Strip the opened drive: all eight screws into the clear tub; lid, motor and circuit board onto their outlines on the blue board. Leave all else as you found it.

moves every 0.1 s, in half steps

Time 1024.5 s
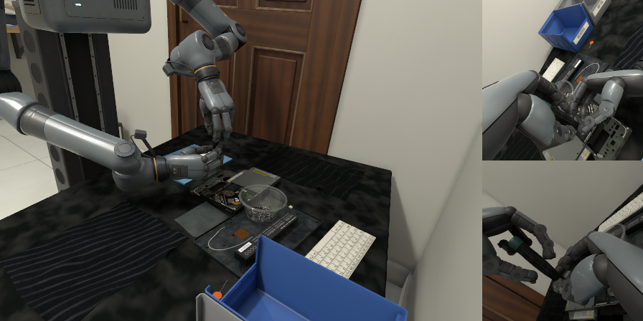C526 R491580426552495585585500448007t516536623i525560625m506559625r487551620e368545410 L491568425505599509445495583030t516477623i526431624m506430624r487459560e497516530

Lt500510500i501489500m500490500r500501506
Lr500501505
Lt500501500r500501504
hold
Lr500500501
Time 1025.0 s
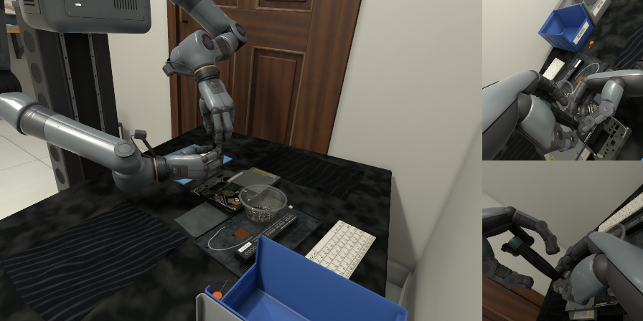C526 R491580426552495585585500448007t516536623i525560625m506559625r487551620e368545410 L491568425505599509445495583044t516484623i526423624m506423624r487460566e497516530

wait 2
L500498500
L499490499
Rt507536481i498474488m500485493 L500476497
L501454496
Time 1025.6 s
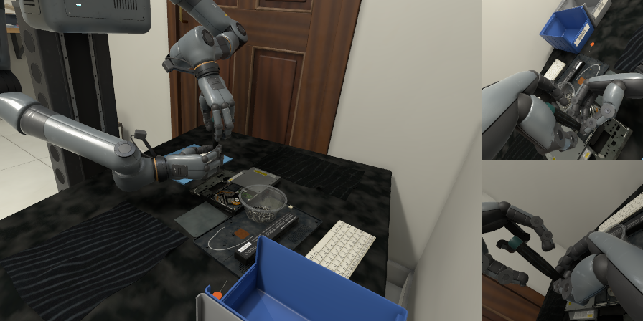C526 R491580426552495585585500448007t516536623i525560625m506559625r487551620e368545410 L491565425505599509445495583044t516484623i526423624m506423624r487460566e498515530

L503436491
L506432494500502500500
R500500500499498499500 L510436498499504501500e521470498
R497502497493492496500 L526460511496508504500
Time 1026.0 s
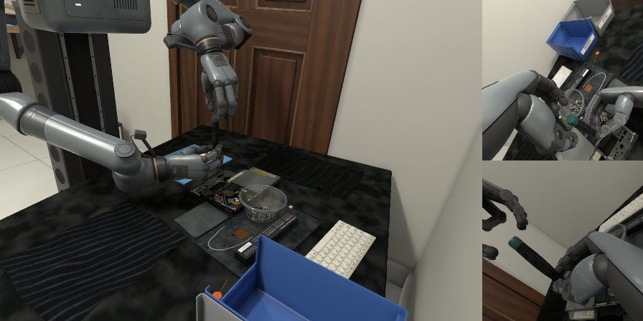C526 R491580426552495586586499448007t516536623i525560625m506559625r487551620e368545409 L492552424505599509446495584044t516484623i526423624m506423624r487460566e502511528

R494504494487484490500 L540488522494514506500
R490508490476472482500 L550512532492520506500
R486510486464462473500 L551524533490520507500
R483514483459456471500 L543522528492516506500
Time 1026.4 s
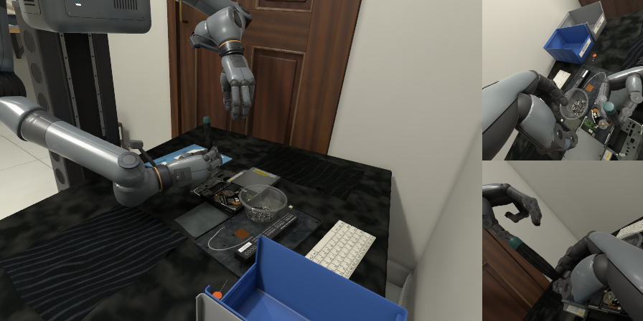C526 R489582425534505594593480468007t516536623i525560625m506559625r487551620e375544403 L502553430501600503458498591044t516484623i526423624m506423624r487460566e501501541

R481514485459456471500 L528514517494510503500
R480512486457454469500 L513506507
R480510486457454469500
R480512486457452469500
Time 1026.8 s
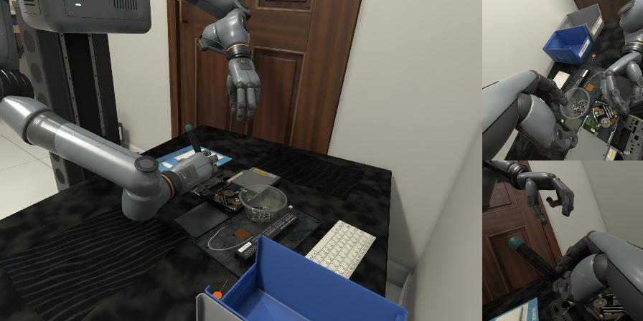C526 R483587421502535594587453516007t516536623i525560625m506559625r487551620e387541392 L506555432500600500462500592044t516484623i526423624m506423624r487460566e500497545

R480512489457452469500
R482510490457454469500e539474460
R479512490457454469500t507536481m500485492r500498499
R477512492457454469500
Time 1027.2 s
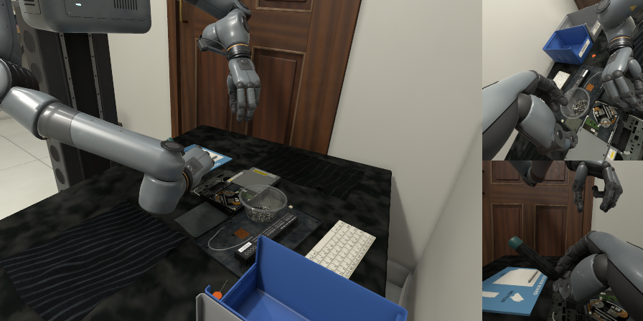C526 R477591418484565575561447559007t516536623i525560625m506558625r487551620e396536384 L506555432500600500462500592044t516484623i526423624m506423624r487460566e500497545

R477510492457454469500
R477510492457454469500
R476512493457454469500
R476514493457454469500
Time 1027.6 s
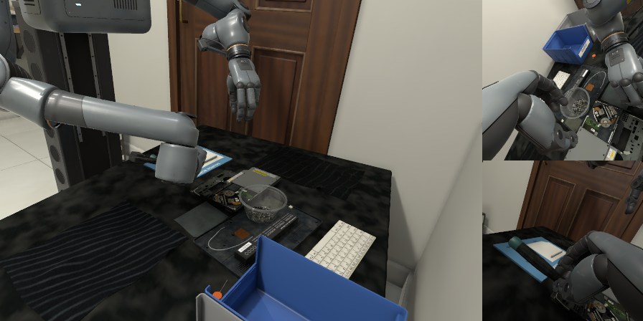C526 R472594415481588543523461589007t516536623i525560625m506558625r487551620e397533379 L506555432500600500462500592044t516484623i526423624m506423624r487460566e500497545

R473514493457454469500
R472514495457454469500
R474516495460456469500t507536481i498474487m500485491r500499500
R480524495467464476500
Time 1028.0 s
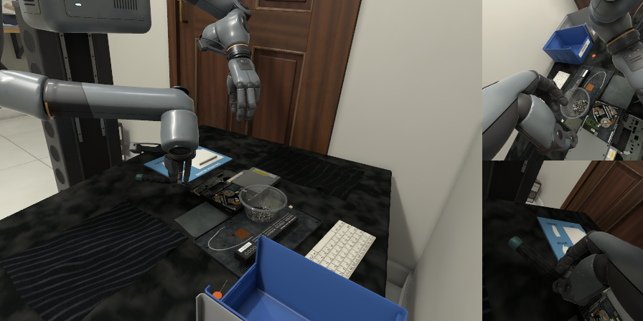C526 R467598412495599509485490598007t517536623i525560625m506558625r487551620e393531375 L506555432500600500462500592044t516484623i526423624m506423624r487460566e500497545

R486532497477474483500
R496540499487484490500
R503544500494494497500
R506540503
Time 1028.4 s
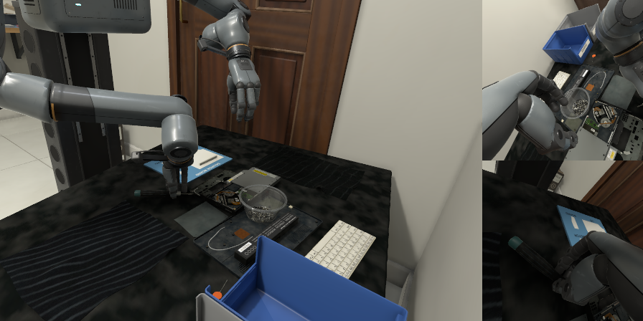C526 R466608412500600500475500597007t517536623i525560625m506558625r487551620e394531376 L506555432500600500462500592044t516484623i526423624m506423624r487460566e500497545

R503530503
R501518501
R501508499
hold
